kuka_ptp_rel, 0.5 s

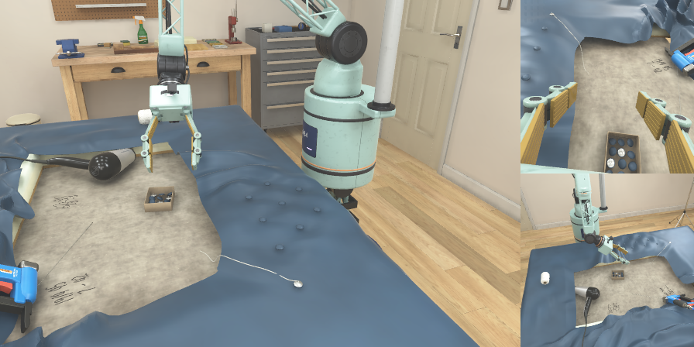R joints 1 47 128 97 50 7, 675 248 913, 16 76 -63, 98 -21 0, 110. Torso joints 149. Base. Camera 765 1291 1375, -29 -85 -44, -95 32 -1

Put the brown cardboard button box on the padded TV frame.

PTP_REL {A1 7.12, A2 6.02, A3 -5.54, A4 -6.76, A5 -0.21, A6 -0.26}
